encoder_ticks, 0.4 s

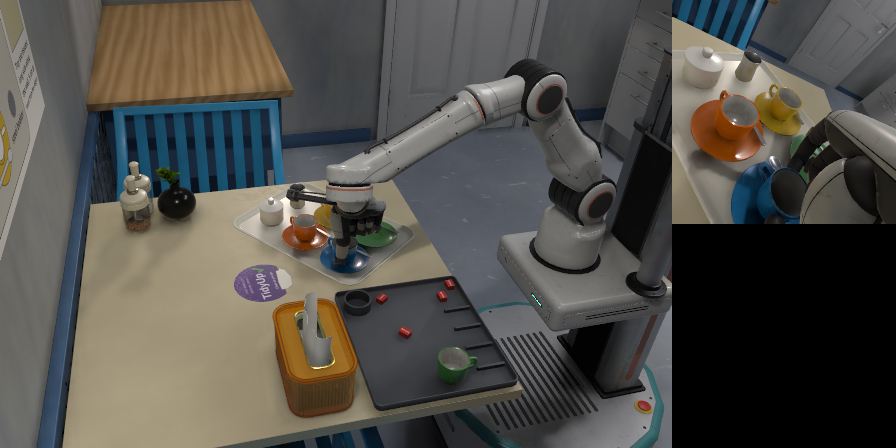R joints -10 30 83 -65 110 97, 623 -24 788, 1 0 -100, -43 -90 0, 30, tips 23 31 159, 23 101 160, 9 64 89, -14 61 80, -31 60 72. Torso joints 299. Base. Camera 951 1082 1655, -22 -79 -57, -97 25 3
1934,2395,2987,1310,3294,3147,30,23,31,159,23,101,160,9,64,89,-14,61,80,-31,60,72,299,0,0,2048

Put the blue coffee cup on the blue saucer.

1934,2394,2987,1310,3294,3146,32,21,30,162,22,103,163,9,63,89,-14,60,79,-31,60,72,299,0,0,2048
